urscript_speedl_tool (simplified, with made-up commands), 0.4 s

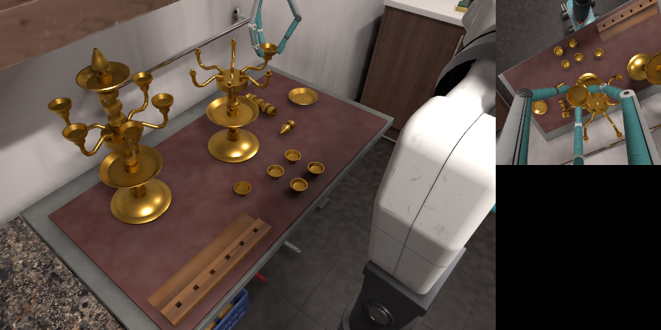R 50 429 828, 1 100 -5, -99 2 13, 38, tips 0 -25 198, 21 13 199, -22 13 199. Base. Camera 791, 0 70 71, 100 -1 0

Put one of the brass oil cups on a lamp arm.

speedl(in_tool([0.010, -0.004, 0.012, 0.00, 0.00, 0.00]), a=5)
rq_move(221)
set_thumb([0.000, 0.000, 0.000])
set_index([0.001, -0.004, 0.001])
set_middle([0.000, 0.000, 0.000])
set_base([0.000, 0.000, 0.000])
